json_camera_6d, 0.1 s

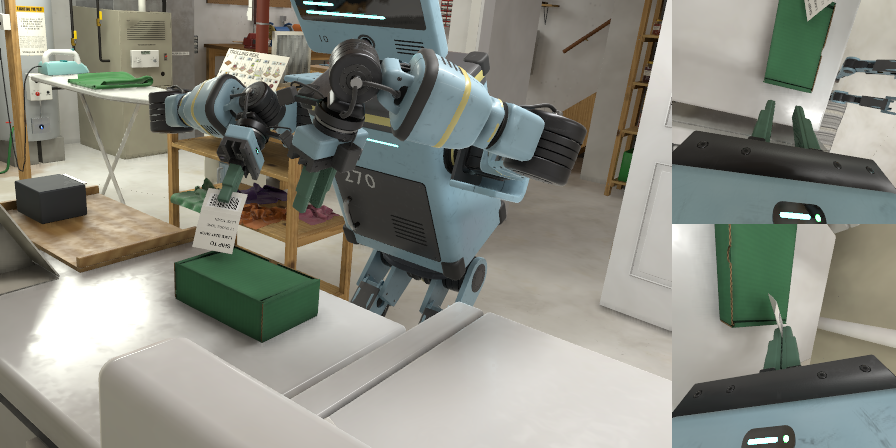R -200 -49 1161, -28 87 -40, -10 -44 -89, 0. L -40 -35 950, -31 80 51, 62 -23 75, 26. Base. Camera 517, 7 -94 -33
{"right": {"position": [-0.200, -0.049, 1.161], "rotation": [0.956, 0.204, -0.211, -0.102, -0.443, -0.891], "gripper": 0.000}, "left": {"position": [-0.040, -0.035, 0.950], "rotation": [-0.716, -0.550, 0.430, 0.624, -0.228, 0.747], "gripper": 0.026}, "base": [0.000, 0.000, 0.000]}

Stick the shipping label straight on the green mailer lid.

{"right": {"position": [-0.185, -0.039, 1.138], "rotation": [0.908, 0.238, -0.344, -0.172, -0.537, -0.826], "gripper": 0.000}, "left": {"position": [-0.070, -0.049, 0.958], "rotation": [-0.722, -0.536, 0.437, 0.621, -0.225, 0.751], "gripper": 0.000}, "base": [0.000, 0.000, 0.000]}
